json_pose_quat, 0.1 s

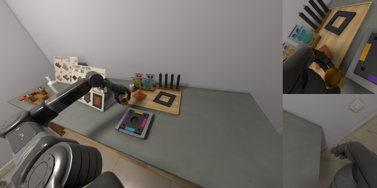R 417 -128 402, 0 0 -100, 100 0 0, 96, tips 15 -12 123, 21 106 124, 4 106 125, -13 107 122, -28 104 102. L 360 493 95, 0 1 -100, -98 20 0, 41, tips 15 -18 124, 24 -75 125, 6 -74 125, -10 -42 56, -22 -41 51. Base. Head 44 31. Camera 142 65 492, 52 59 -62, 69 -72 -12
{"right": {"position": [0.417, -0.128, 0.402], "rotation": [0.001, 0.707, 0.707, 0.000], "gripper": 0.096, "thumb": [0.015, -0.012, 0.123], "index": [0.021, 0.106, 0.124], "middle": [0.004, 0.106, 0.125], "ring": [-0.013, 0.107, 0.122], "little": [-0.028, 0.104, 0.102]}, "left": {"position": [0.360, 0.493, 0.095], "rotation": [0.002, -0.631, 0.776, 0.003], "gripper": 0.041, "thumb": [0.015, -0.018, 0.124], "index": [0.024, -0.075, 0.125], "middle": [0.006, -0.074, 0.125], "ring": [-0.010, -0.042, 0.056], "little": [-0.022, -0.041, 0.051]}, "base": [0.000, 0.000, 0.000], "head": [0.770, 0.549]}

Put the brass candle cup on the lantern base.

{"left": {"position": [0.348, 0.454, 0.094], "rotation": [-0.002, -0.532, 0.847, -0.003], "gripper": 0.027, "thumb": [0.016, -0.035, 0.121], "index": [0.023, -0.066, 0.124], "middle": [0.006, -0.065, 0.123], "ring": [-0.010, -0.042, 0.057], "little": [-0.021, -0.040, 0.052]}}
